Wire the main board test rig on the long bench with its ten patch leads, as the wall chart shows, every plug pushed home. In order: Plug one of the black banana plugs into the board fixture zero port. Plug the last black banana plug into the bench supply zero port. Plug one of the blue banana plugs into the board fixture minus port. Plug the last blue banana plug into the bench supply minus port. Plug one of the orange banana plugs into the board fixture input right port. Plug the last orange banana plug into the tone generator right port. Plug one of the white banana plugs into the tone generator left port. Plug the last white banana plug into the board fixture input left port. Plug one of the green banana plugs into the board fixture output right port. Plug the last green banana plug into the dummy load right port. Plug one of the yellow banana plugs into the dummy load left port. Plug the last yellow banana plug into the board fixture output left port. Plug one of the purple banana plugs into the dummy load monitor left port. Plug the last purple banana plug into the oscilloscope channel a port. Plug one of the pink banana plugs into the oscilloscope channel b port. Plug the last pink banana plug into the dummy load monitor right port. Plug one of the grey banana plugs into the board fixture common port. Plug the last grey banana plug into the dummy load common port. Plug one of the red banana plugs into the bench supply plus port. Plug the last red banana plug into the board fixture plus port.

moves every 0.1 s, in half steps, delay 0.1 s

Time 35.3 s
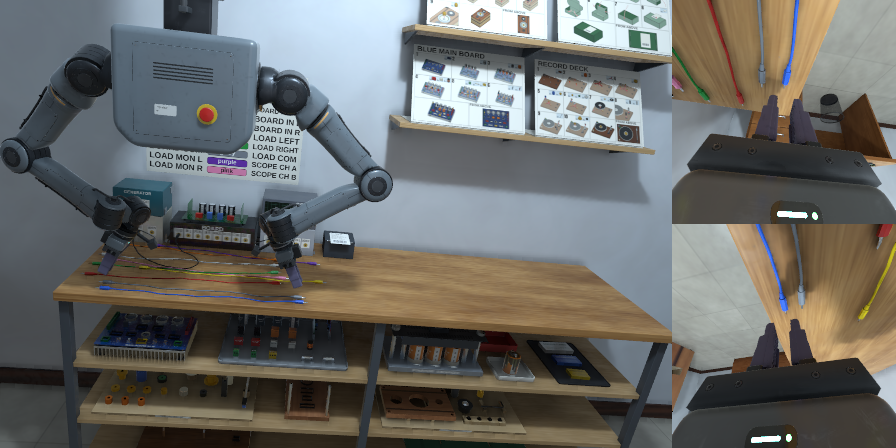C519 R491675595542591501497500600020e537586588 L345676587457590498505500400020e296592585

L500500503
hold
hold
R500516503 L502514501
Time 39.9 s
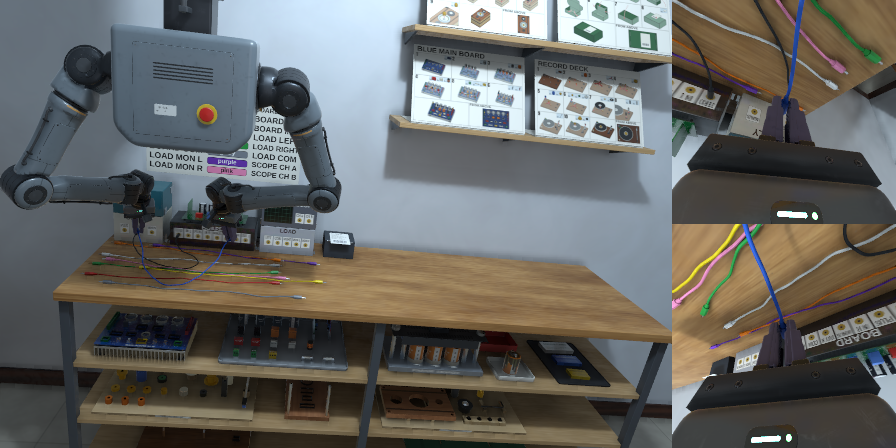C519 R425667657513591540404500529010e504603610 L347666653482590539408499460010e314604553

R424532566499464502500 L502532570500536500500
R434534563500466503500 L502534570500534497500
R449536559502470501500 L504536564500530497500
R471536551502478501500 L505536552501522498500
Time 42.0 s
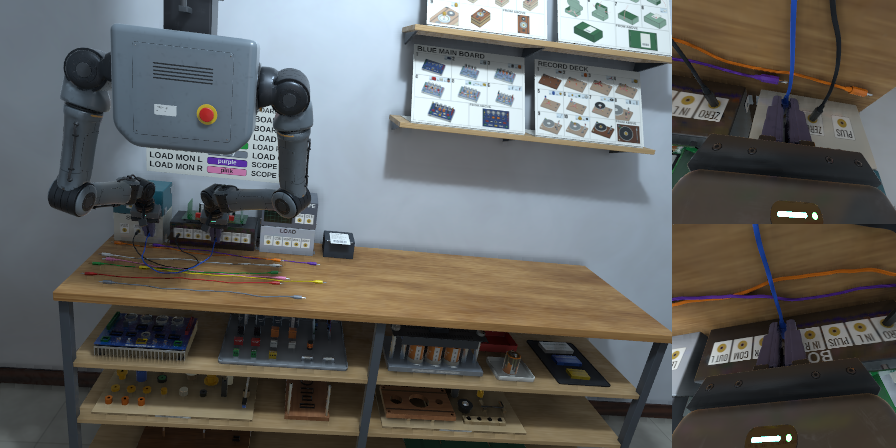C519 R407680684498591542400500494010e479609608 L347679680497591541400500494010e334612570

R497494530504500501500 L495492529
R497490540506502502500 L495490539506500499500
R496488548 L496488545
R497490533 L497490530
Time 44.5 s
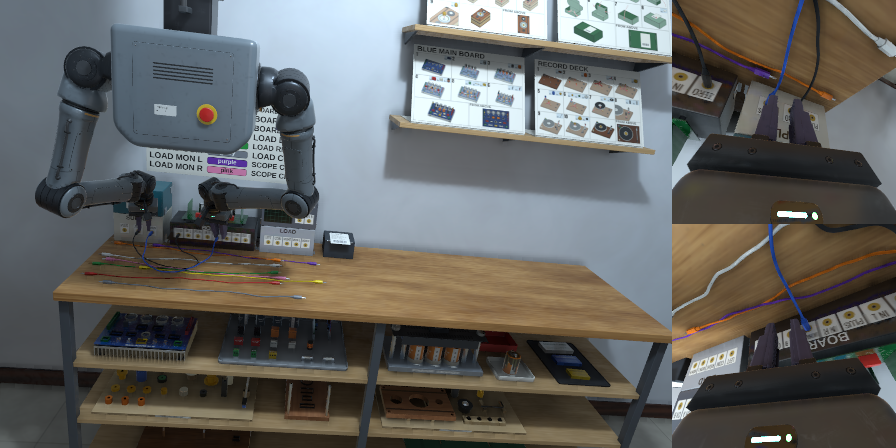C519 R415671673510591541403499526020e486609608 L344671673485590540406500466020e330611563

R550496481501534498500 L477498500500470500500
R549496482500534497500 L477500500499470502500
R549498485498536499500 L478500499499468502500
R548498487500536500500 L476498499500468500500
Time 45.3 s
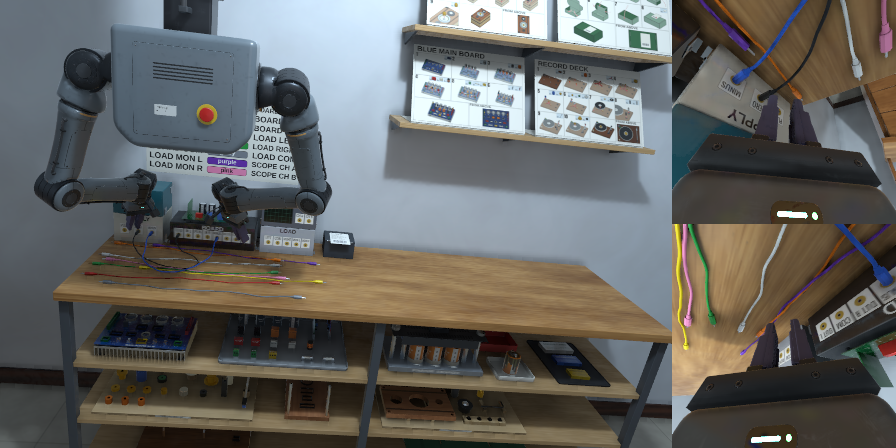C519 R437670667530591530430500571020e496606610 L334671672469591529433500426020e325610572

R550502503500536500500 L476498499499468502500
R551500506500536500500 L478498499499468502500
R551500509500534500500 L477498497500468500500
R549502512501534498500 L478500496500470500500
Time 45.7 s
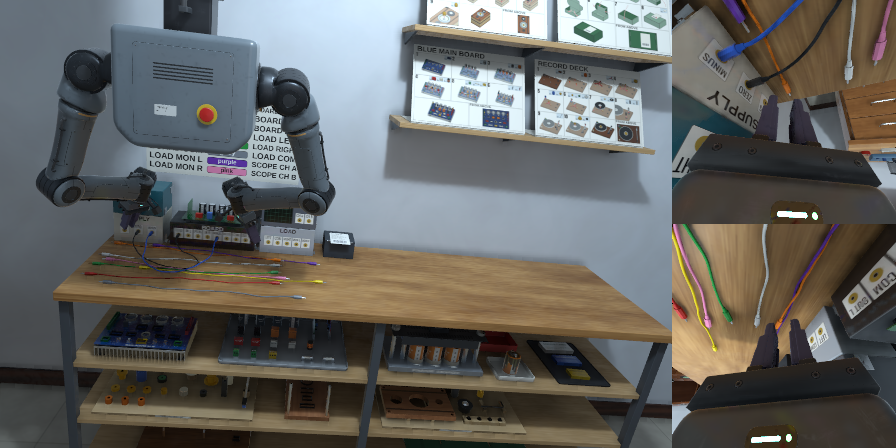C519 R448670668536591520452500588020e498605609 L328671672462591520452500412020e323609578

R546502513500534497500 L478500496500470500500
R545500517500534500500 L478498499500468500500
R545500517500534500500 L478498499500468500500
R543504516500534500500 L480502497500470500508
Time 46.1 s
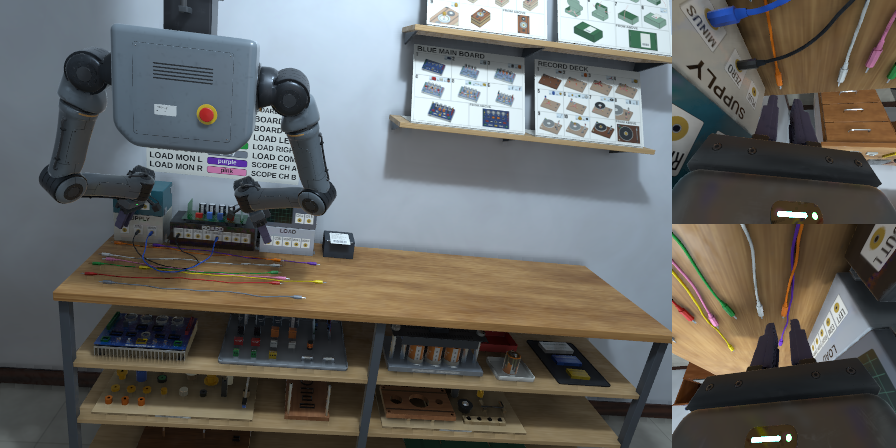C519 R459670671541591510476500597020e499605609 L323670671459591511475500403020e322608583

R537510514500532500500 L482508497500470500500
R528520509500528500500 L488518496499474502526
R515528504500522500500 L494528498499482502500
R504526501500512500500 L500526497500490500500
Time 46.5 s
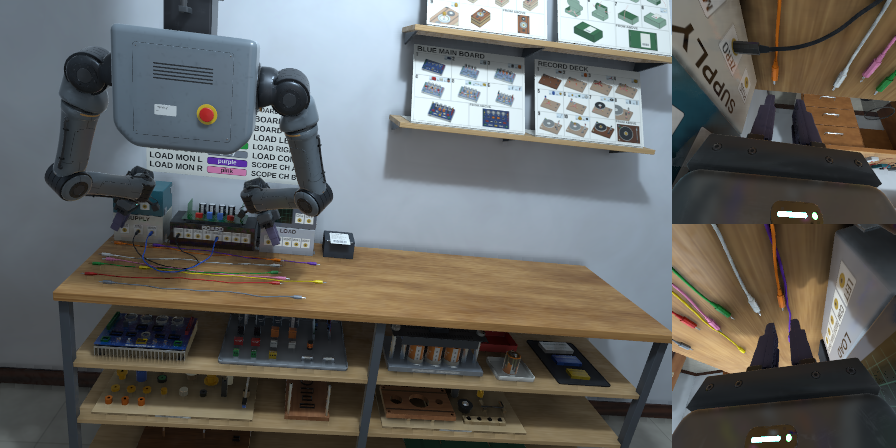C519 R466673674542591500500500600020e496606609 L320673670457590502495500400034e323607588

hold
hold
L499500502
R500500500
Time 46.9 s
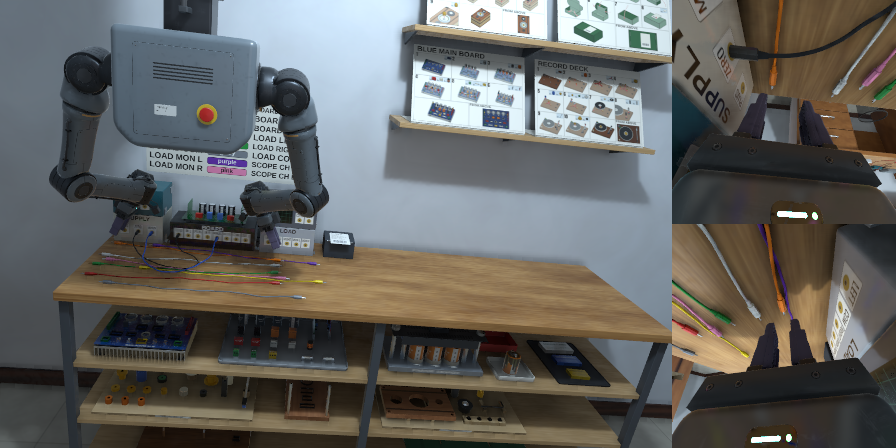C519 R466676674542591499503500600020e493607608 L320676670457590501498500400046e326608589

hold
hold
hold
R500518497 L499518504500498500500
R500536497 L500536507500498500497
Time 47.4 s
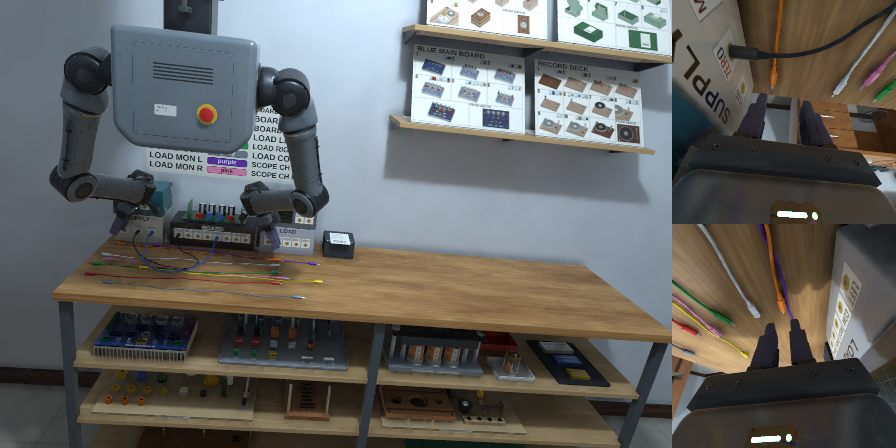C519 R466676674542591499503500600020e493607608 L320676670457590501498500400046e326608589

R499542494500500497500 L502542507
R499538494500498497500 L501538506
R498532499500498500500 L501534506
R500526497 L502528501
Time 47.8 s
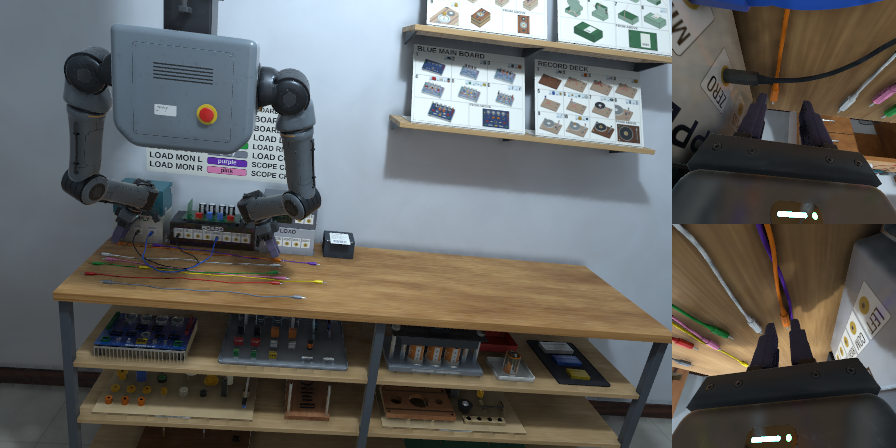C519 R466685673543590499502500600020e487609606 L320685672457590500499500400043e333610590

R500516487 L502516501
R499506479
R499508484 L498506499
R500512493 L500510497
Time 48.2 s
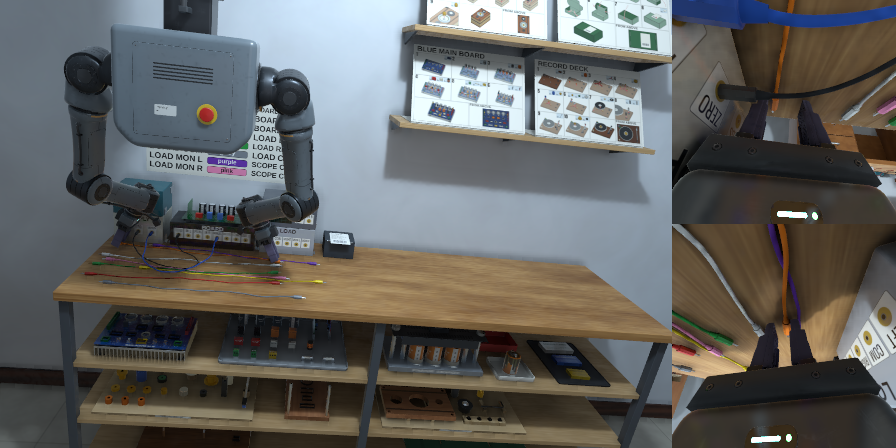C519 R466688670542591499502500600020e486610603 L320688672457590500499500400043e336610591

R500510497 L501508498
R500504500
hold
R500502500500500500480 L502502501500500500460
L502502501500500500460
L502502501501500498460
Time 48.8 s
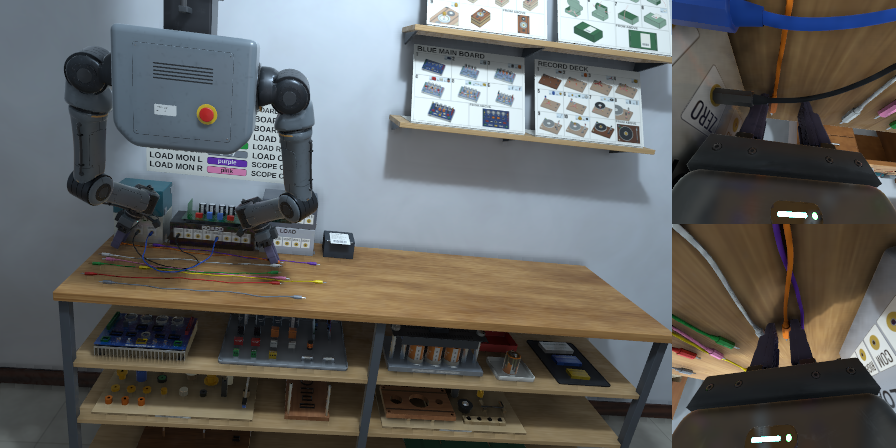C519 R466689669543590499502500600020e485610602 L320689672457590500499500400043e337610591

hold
L502502501500500500472
hold
hold
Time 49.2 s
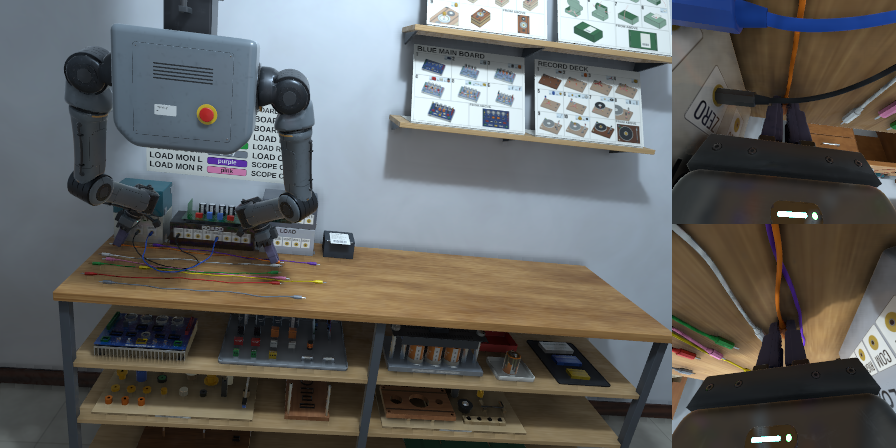C519 R466689670543590499502500600010e485610602 L320689672457590500499500400010e337610591

hold
R500484500500496500500 L502484494500504500500
R497466500500490500500 L504466488500508500500
R493456502500482500500 L507458478500518500500
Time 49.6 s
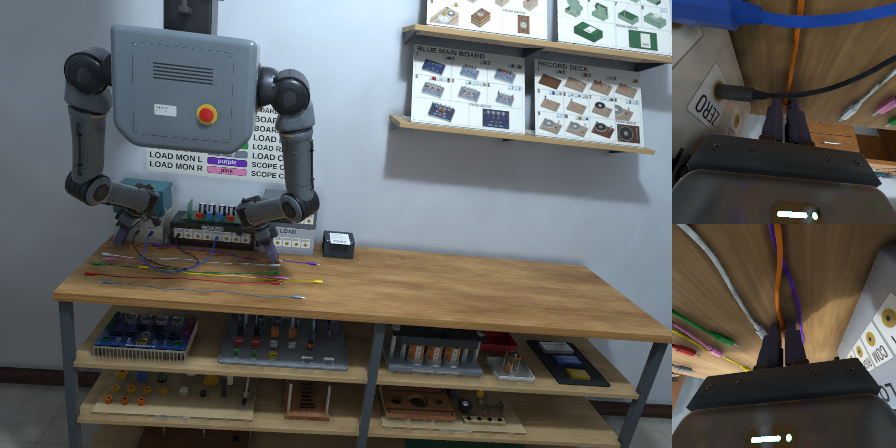C519 R466687670542591500500500600010e486610603 L321687671457590502497500400010e336610590

R486458505500472500500 L510460470500526500500
R477460500500466500500 L512464474500530500500
R468460496498466499500 L514470485498532499500
R460458497498466499500 L512474497498532499500
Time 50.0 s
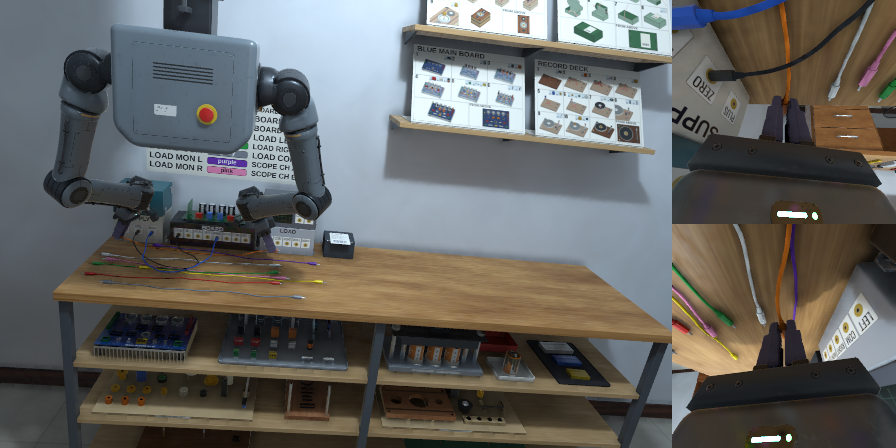C519 R462678670542590510478500598010e495608605 L323678666459590510477501403010e326610580

R454458495499466502500 L512476504500530500500
R450462492499466502500 L512476504500530500500
R450462492500466500500 L515476504500532500500
R448466495500466500500 L515476504500532500500
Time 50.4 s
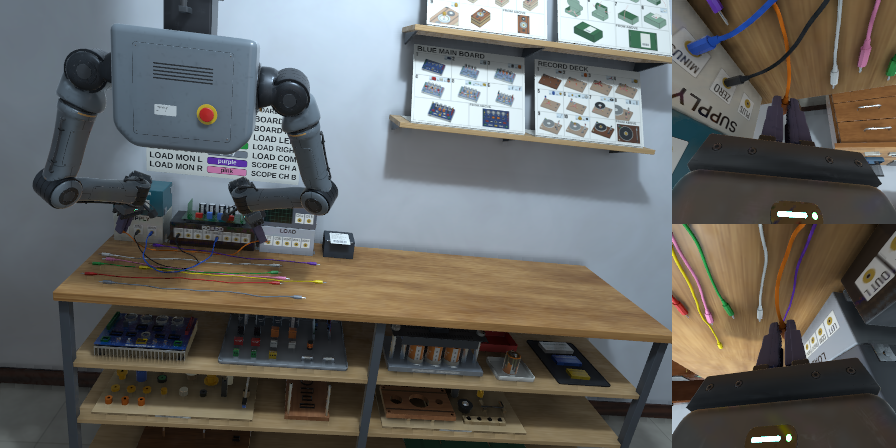C519 R452669668538591520453500588010e500605609 L326673666462591519455500411010e322609574

R445470496500466500500 L515474504500532500500
R441476495500464500500 L516474502500532500500
R441484495499464502500 L515472504500530500500
R438492498499466502500 L518470503500532500500
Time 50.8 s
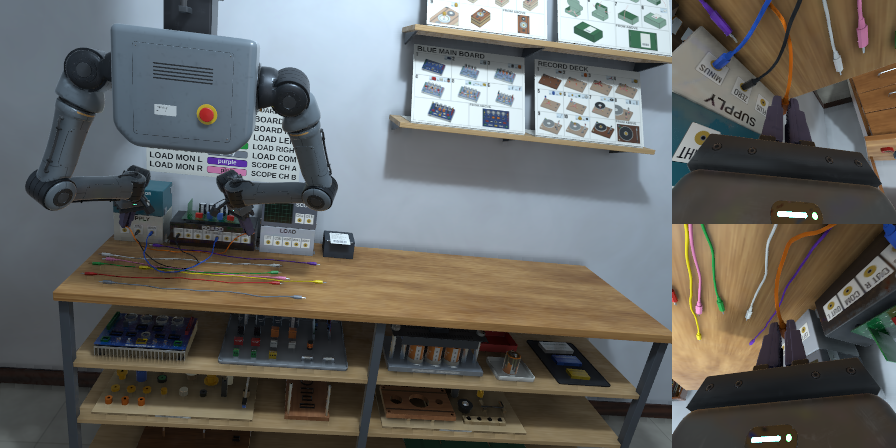C519 R439662667531590529431500573010e500603614 L329667667468591528434500425010e321609569

R437498500500466500500 L518470503500532500500
R434504500500466500500 L518470503500530500500
R436508501500466500500 L518470503500530500500
R438514505500464500500 L520472503500532500500
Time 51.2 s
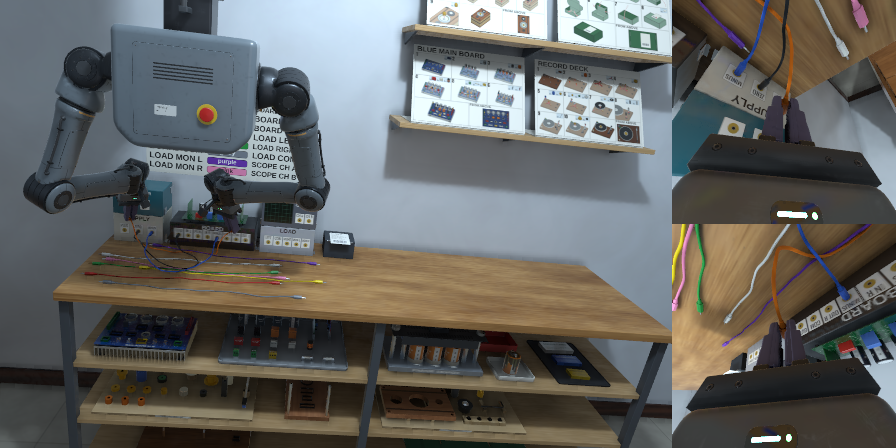C519 R425662667523591536415501552010e495604615 L333660668475591534418500442010e323609563

R440520507499464502500 L519474502500532500500
R441524508499466502500 L518472503501532498500
R441526511502466501500 L516472502501532498500
R443530512502464501500 L518474503500532500500
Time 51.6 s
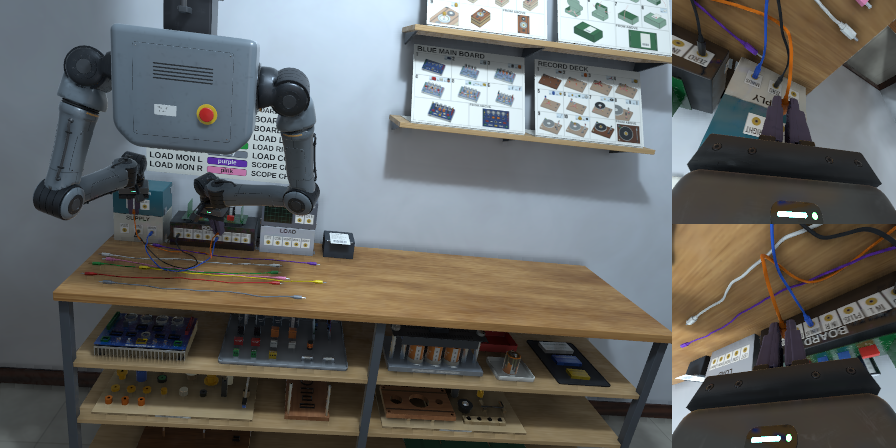C519 R412667669512591540404501528010e487607612 L337654668485591540407500464010e332611558

R445532513500464500500 L516476505500530500500
R453536522500468500500 L511490511500528500500
R464538530500472503500 L509506522500524500500
R480536533500480503500e479500501 L505516529500518500500
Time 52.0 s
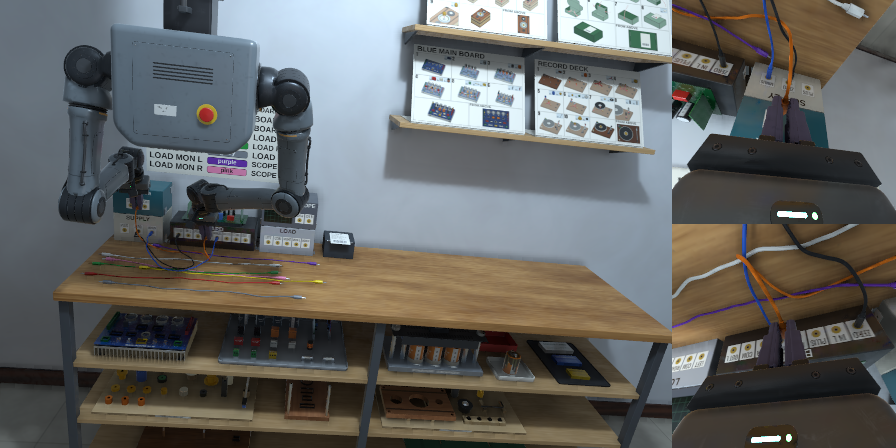C519 R401675673502591542400501503010e478609609 L340651670494591542401500486010e347613557

R491530531500488500500 L501522531500512500500
R499516522500494500500 L500516520
hold
hold
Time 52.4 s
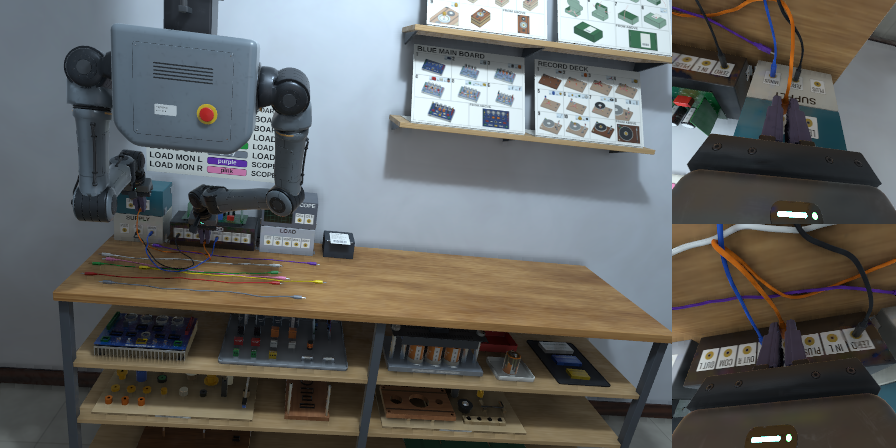C519 R399680679498591542400500494010e475609609 L341654675497591542400500494010e353614562

R501500498
L500500500
R499498504 L500500503
R500498513 L499502512
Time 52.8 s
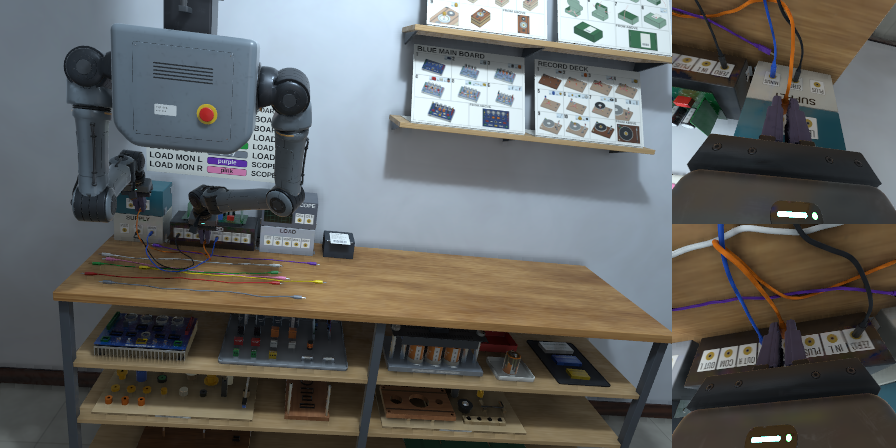C519 R399680678498591542400500494010e475609609 L341654675497591542400500494010e353614562

R500496520 L498500519
R500496520 L500498520
R499500514 L501498516
R499500514 L500500513
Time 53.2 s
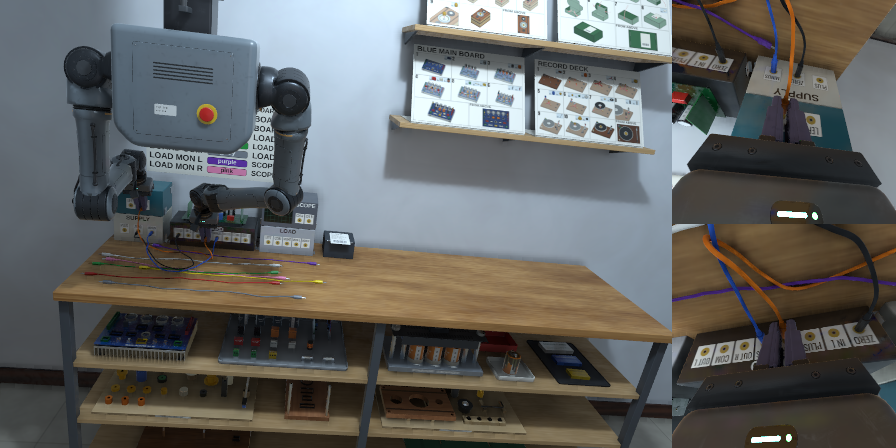C519 R399679682498591542400500494010e473608610 L341654679497591542400500494010e352614565

R499498514502500501500 L497498513
R500498513 L499498512
L498498509502500501500
hold
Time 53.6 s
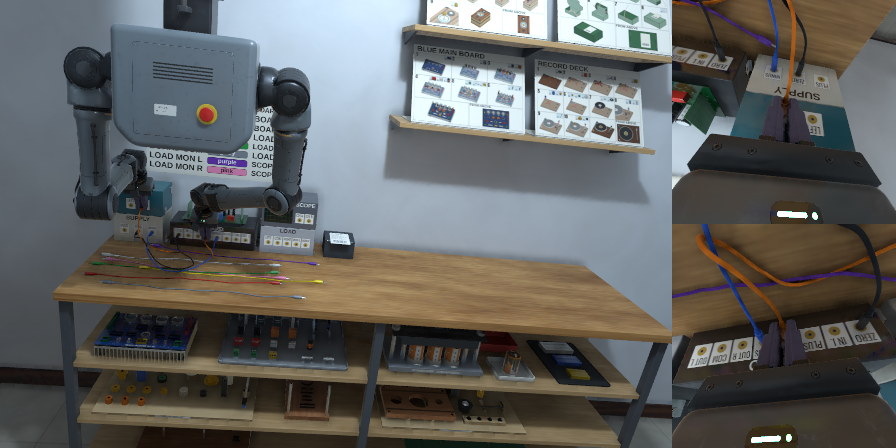C519 R398679683497591542400500494010e472608611 L341654680497591542400500494010e352614568

hold
R499496517503502500500 L498496516
R498492529504502501500 L498494529504500501500
R498490539507500500500 L496490538
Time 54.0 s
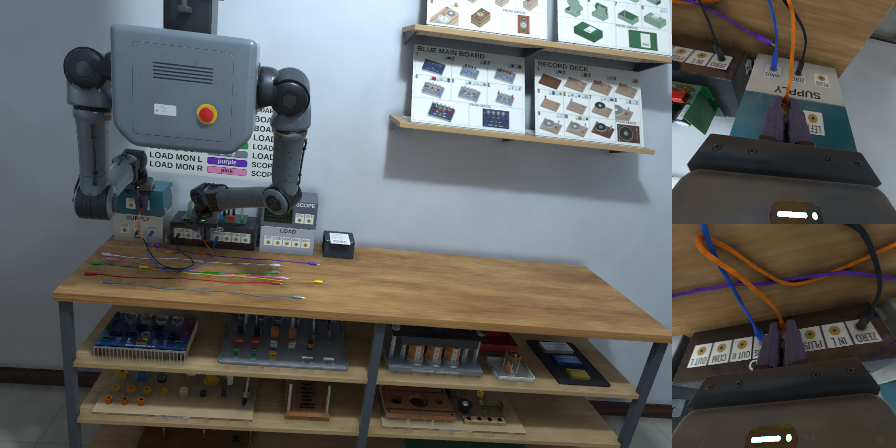C519 R398679683498591542400500494010e472608611 L341654680497591541400500494010e351614568

R499488544 L497488540507500500500
R499490534 L498490529
R499494517504502501500 L499494514506500499500
R501496506502502501500 L500496503
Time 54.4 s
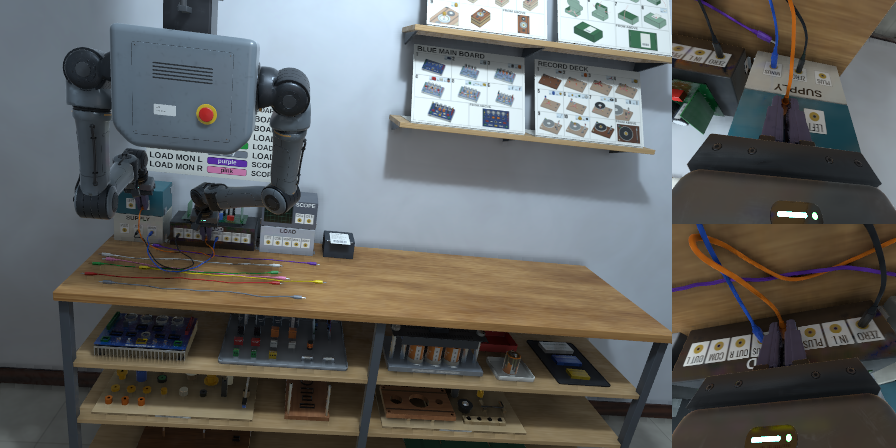C519 R398680685498591542400500494010e471608612 L340655682497591541400500494010e350614571

R501500496 L500500493503500500500
R501500496 L500500493
hold
hold
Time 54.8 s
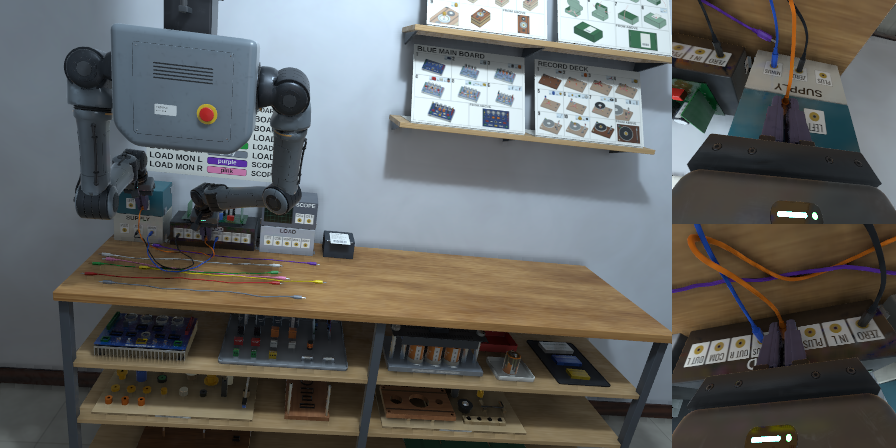C519 R398680685497590543400500494010e472608611 L340655682497590543400500494010e351614569

R501500496500500500510 L500500493499500502510
hold
L500500493
hold
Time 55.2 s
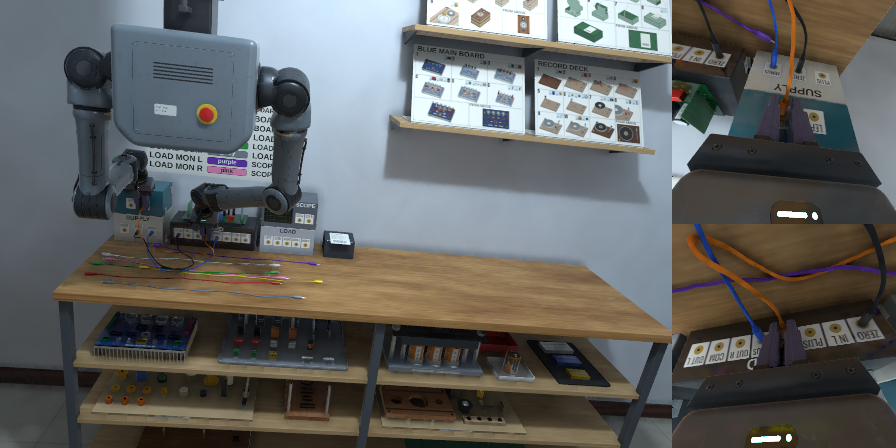C519 R398680685497590543400500494014e472608611 L340654681497590542400499494020e350614568

R501500498
hold
R500492493 L500492493
R501476478500502500500 L501478478500498500500
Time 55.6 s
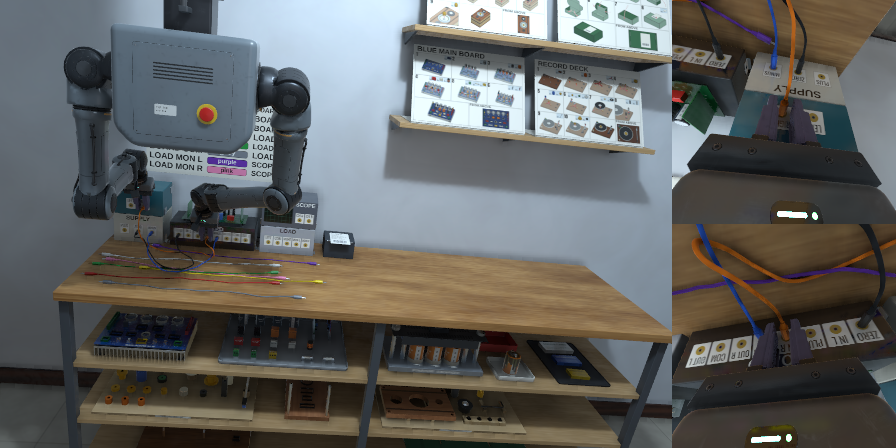C519 R398679684497590543400500494020e472608611 L340654681497591542400499494020e350614568

R506468466498510499500 L501470466500488500500
R512468459498522499500 L498468460500476500500
R522474461500532500500 L492480461500468500500
R539484469500536500500 L488500470500466500500
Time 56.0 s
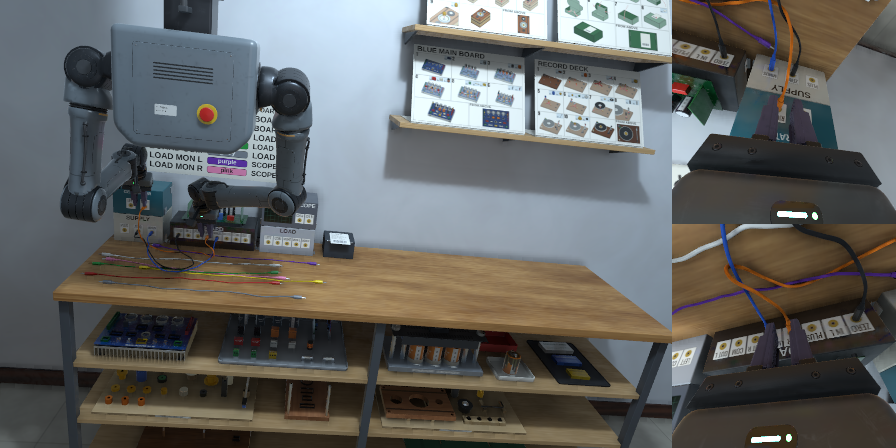C519 R400673676502591542400500506020e476609610 L340648673491590542402499482020e346613562

R555492477500536500500 L484514478498466499500
R560494481500536500500 L485518481500466497500
R560496481500536500500 L483520479500464500500
R559496479500536500500 L481522478500464500500
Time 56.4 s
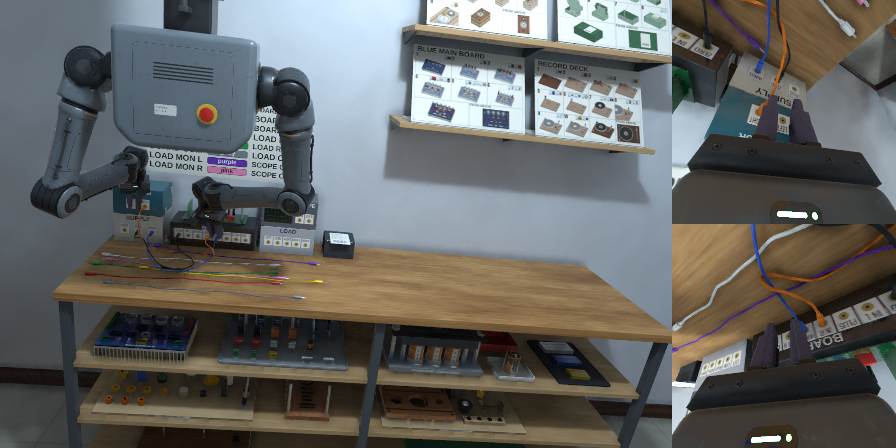C519 R412671671513591540406499533020e483608610 L337651668482591538410500456020e329610559

R561496483500536497500 L479520479500464500500
R563498487500534497500 L484522478500466500500
R562498492500534500500 L481522478500466500500
R560500493500536500500 L480522477500464500500
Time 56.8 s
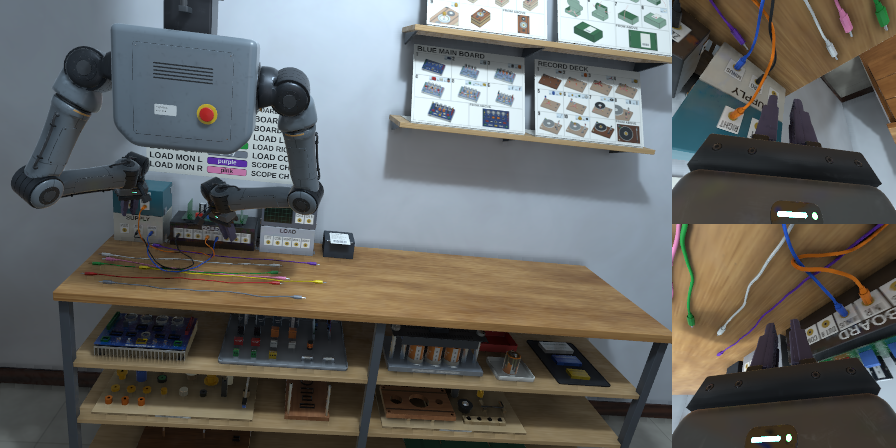C519 R426670668524591535418500557020e490606612 L333656663472590532425500434020e316606563

R562500495500536500500 L481522478500464500500
R562500497500536500500 L480522477500466500500
R562500497498536499500 L483520477500466500500
R562500495498534499500 L484522475499464502500
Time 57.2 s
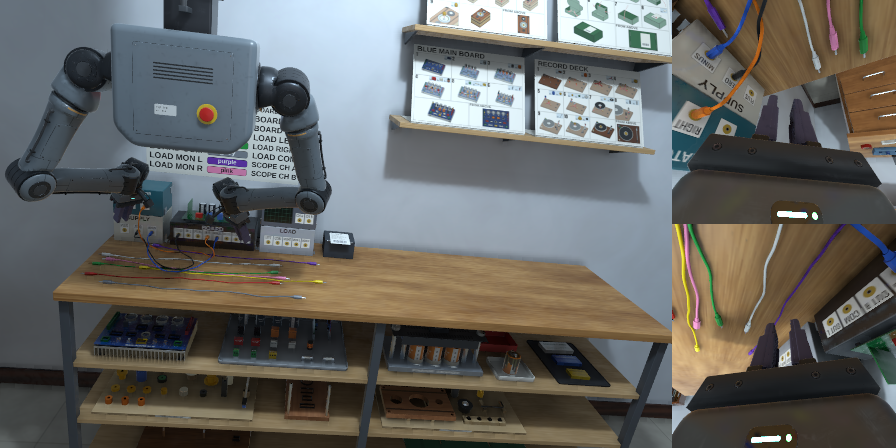C519 R439670666532591527437499577020e496605611 L328661658464590523446500416020e310603567

R562500495500534500500 L483522477499464502500
R563502490501536498500 L483522477500466500500
R561502486500536500500 L484522475498466499500
R560500488500534500500 L484520475498464499500
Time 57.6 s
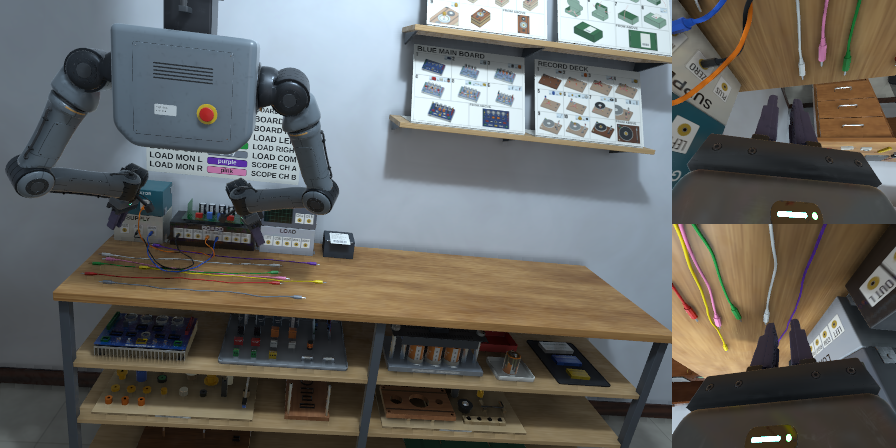C519 R453670665538591517460500591020e501604609 L324665653459590513470500405020e307602570

R557504488498534499500 L484522478500466500500
R553510487498534499500 L486528479500468500500
R539518489500528500500 L491532483500472500500
R522528494501522498500 L496536489500478500500
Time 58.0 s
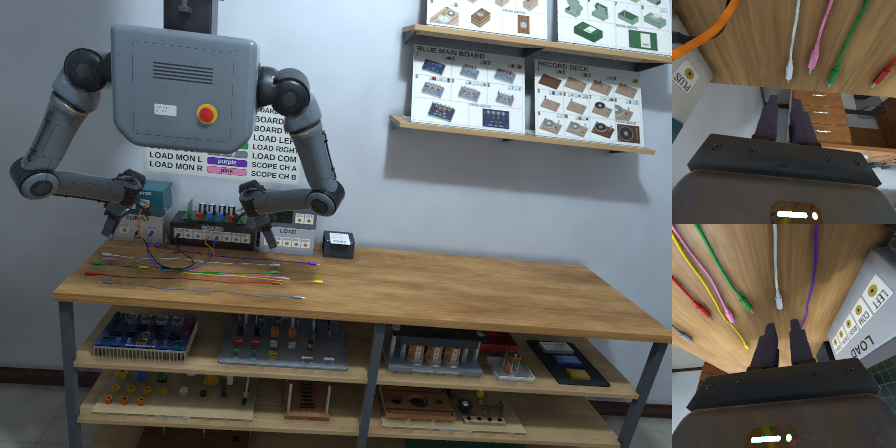C519 R465672662541591507484500599020e505604606 L321671648458591502496500400020e309603571

R507528498501514498500 L498528496500486500500
L498512499
hold
L500500500
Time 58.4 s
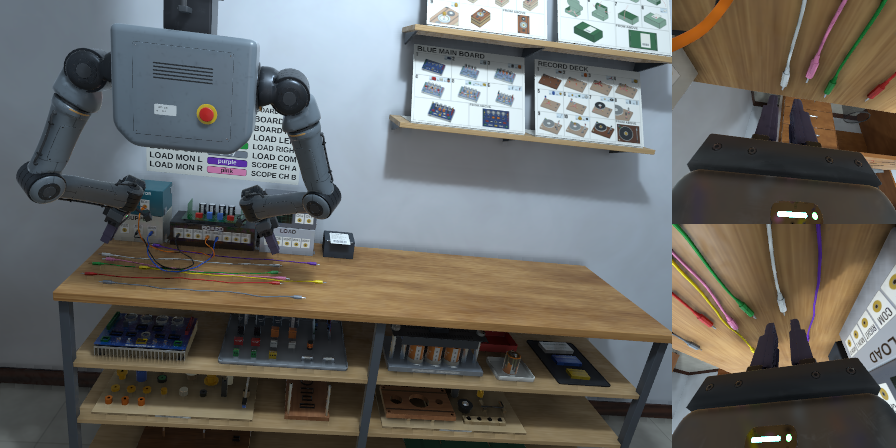C519 R467676661542591504492500600020e502606603 L321676647458591498504500400020e314605571

hold
R500508500 L500510500
R500524500 L502524501
R500536500 L502536501
R500540500 L502542501
